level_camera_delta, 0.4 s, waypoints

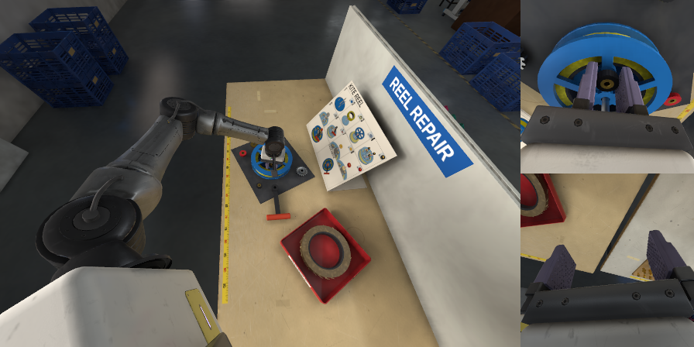R 398 380 -190, 0 100 0, 61 0 -79, 94. L 53 673 429, 0 100 0, -98 0 17, 26. Head 52 60. Camera 741, 0 87 49, 100 0 0

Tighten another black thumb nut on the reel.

R500500500 L501500501500605500474 E499500
